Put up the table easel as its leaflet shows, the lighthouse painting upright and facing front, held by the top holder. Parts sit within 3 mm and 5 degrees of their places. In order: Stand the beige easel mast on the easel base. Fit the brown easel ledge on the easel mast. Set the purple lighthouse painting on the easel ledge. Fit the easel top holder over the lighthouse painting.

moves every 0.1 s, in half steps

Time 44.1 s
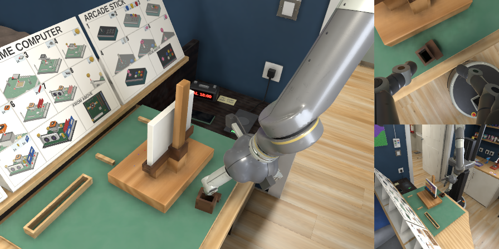C538 R536646388478591535586501552071t500452676i530625657m500546678r470625657e599501393

R496516511506466508500
R496516511508466507500
R496516511509466509500
R498518510509466509500
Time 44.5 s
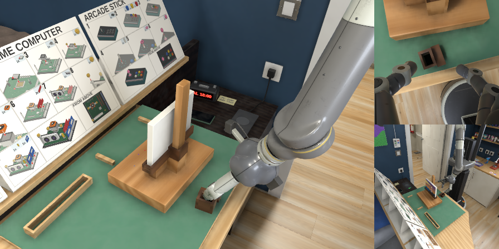C538 R535650390463587532568502573071t500452676i530625657m500546678r470625657e599501391

R496518506509468509500
R496516506509472509500
R496514506509476509500
R497510503505482506500
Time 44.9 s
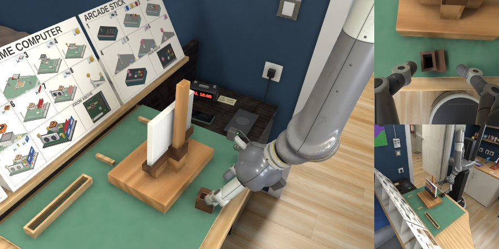C538 R534653391451583528550501587071t500452676i530625657m500546678r470625657e596503391

R498506501504490505500
R500504500
hold
hold
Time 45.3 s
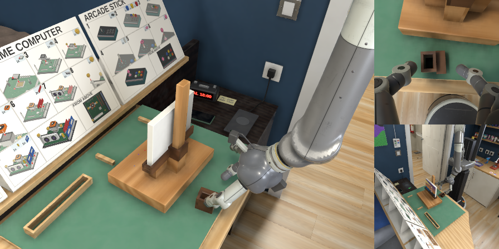C538 R533654392448581527546500589071t500452676i530625657m500546678r470625657e594504391

hold
R496502500498496496500
R494508501498492495500
R491518504497490493500
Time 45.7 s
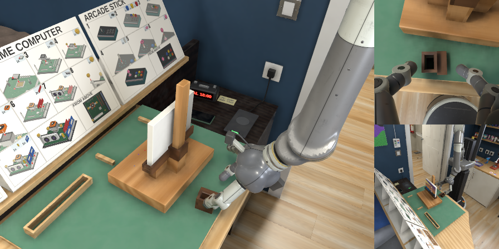C538 R532656391449583524542500591071t500452676i530625657m500546678r470625657e594505392

R486526504496488491500
R485532505497492493500
R486534504496496495500e473526523
R491530504e477526522
